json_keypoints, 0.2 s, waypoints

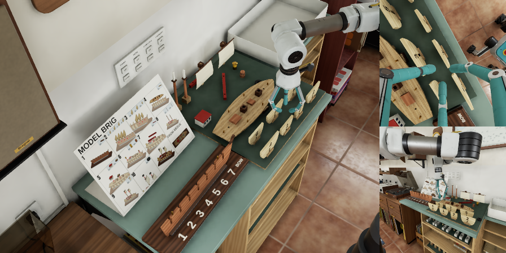R 373 -386 988, -4 -11 -99, -20 97 -10, 29, tips 0 -21 199, 18 10 199, -18 10 199. Base. Camera 291 669 2112, 26 -59 -76, -94 -34 -6
{"arm": {"points": [377.9, -373.1, 1107.0, 378.2, -410.2, 990.3, 368.2, -362.7, 985.4], "thumb": [0.0, -21.0, 199.4], "index": [18.1, 10.1, 199.4], "middle": [-18.1, 10.1, 199.4]}, "base": [0.0, 0.0, 0.000]}

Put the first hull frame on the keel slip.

{"arm": {"points": [378.7, -371.5, 1066.6, 379.3, -409.5, 950.2, 369.4, -361.9, 944.9], "thumb": [0.0, -20.8, 199.6], "index": [18.3, 10.1, 199.6], "middle": [-18.2, 10.1, 199.6]}, "base": [0.0, -0.1, 0.000]}
